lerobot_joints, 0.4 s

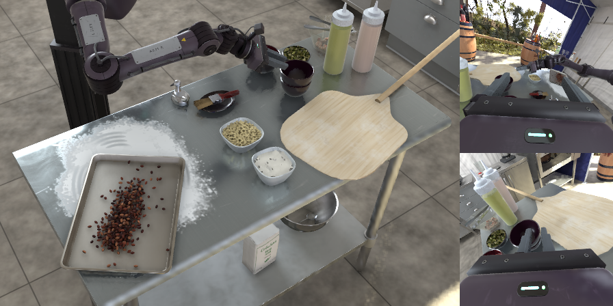R joints 48 58 -48 105 -34 -25 -87, 660 -196 172, 82 32 -48, 27 -95 -18, 19. L joints 21 41 6 121 -65 19 -103, 476 101 331, 31 -95 -7, -92 -32 21, 110. Torso joints 754. Camera 741 -1572 1161, -12 69 -71, 98 19 2
{"right_j1.pos": 48.0, "right_j2.pos": 58.4, "right_j3.pos": -47.8, "right_j4.pos": 105.5, "right_j5.pos": -33.6, "right_j6.pos": -25.3, "right_j7.pos": -86.9, "right_grip.pos": 17, "left_j1.pos": 21.4, "left_j2.pos": 41.3, "left_j3.pos": 6.0, "left_j4.pos": 121.3, "left_j5.pos": -64.5, "left_j6.pos": 19.1, "left_j7.pos": -102.9, "left_grip.pos": 100, "t1.pos": 754.2}

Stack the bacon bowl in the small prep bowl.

{"right_j1.pos": 49.5, "right_j2.pos": 62.4, "right_j3.pos": -44.7, "right_j4.pos": 110.5, "right_j5.pos": -39.3, "right_j6.pos": -24.6, "right_j7.pos": -81.0, "right_grip.pos": 50, "left_j1.pos": 21.5, "left_j2.pos": 41.3, "left_j3.pos": 5.8, "left_j4.pos": 121.2, "left_j5.pos": -64.5, "left_j6.pos": 19.0, "left_j7.pos": -102.9, "left_grip.pos": 100, "t1.pos": 754.2}
